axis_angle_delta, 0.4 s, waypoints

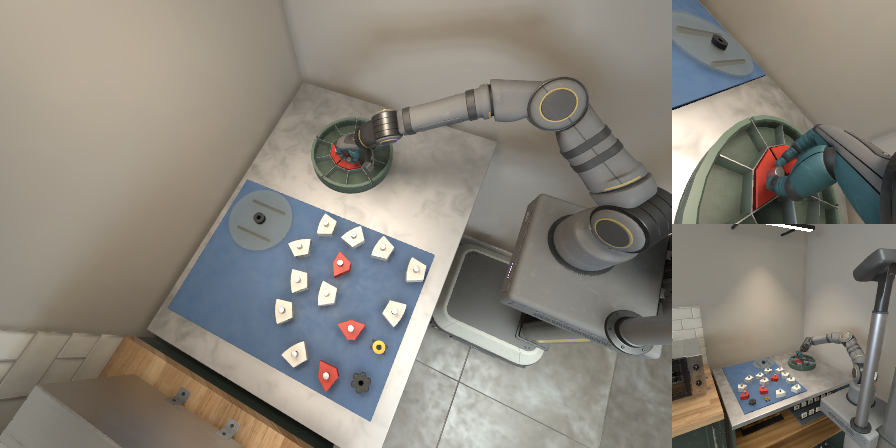R 669 -13 65, 0 -1 -100, 100 -6 0, 7, tips 12 25 105, 13 53 106, 6 38 55. Base. Camera 408 418 855, 24 -28 -93, -90 -43 -10

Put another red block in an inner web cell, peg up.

position: -2.0 5.3 2.7; rotation: 0.00 0.00 1.00 10.8; gripper: 1.6; thumb: 0.1 -0.6 0.0; index: -0.1 0.7 0.0; middle: 0.0 -0.1 0.3
